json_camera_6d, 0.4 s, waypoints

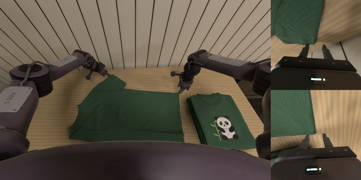R 311 -8 799, 0 53 85, 12 -85 52, 47. L -222 -129 877, 29 18 94, -76 -56 34, 46. Base. Head 0 58. Camera 735, 0 -53 -85
{"right": {"position": [0.311, -0.008, 0.799], "rotation": [-0.993, -0.098, 0.060, 0.115, -0.845, 0.522], "gripper": 0.047}, "left": {"position": [-0.222, -0.129, 0.877], "rotation": [-0.583, 0.812, 0.026, -0.757, -0.555, 0.343], "gripper": 0.046}, "base": [0.000, 0.000, 0.000], "head": [-0.003, 1.012]}

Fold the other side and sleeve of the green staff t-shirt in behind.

{"right": {"position": [0.308, 0.011, 0.836], "rotation": [-0.994, -0.091, 0.055, 0.106, -0.850, 0.517], "gripper": 0.047}, "left": {"position": [-0.228, -0.115, 0.915], "rotation": [-0.610, 0.792, -0.033, -0.749, -0.562, 0.351], "gripper": 0.046}, "base": [0.000, 0.000, 0.000], "head": [-0.005, 1.011]}
